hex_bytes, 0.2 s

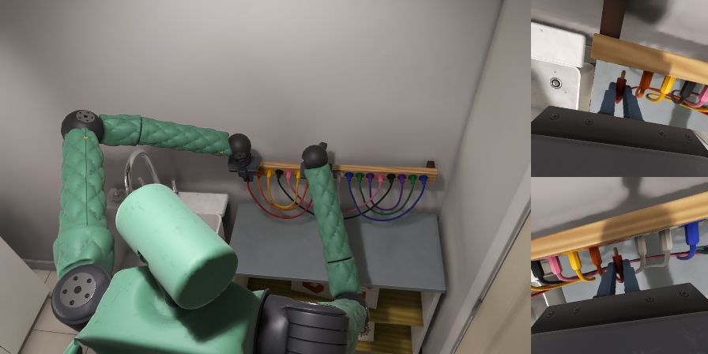R 61 1257 1114, 5 94 34, 99 1 -15, 14. L -199 1258 1155, 3 98 17, 99 0 -16, 14. Camera 1534, -8 73 67, 99 11 0

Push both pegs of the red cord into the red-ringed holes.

8007FF800800800800FF88007FF800800800800FFF
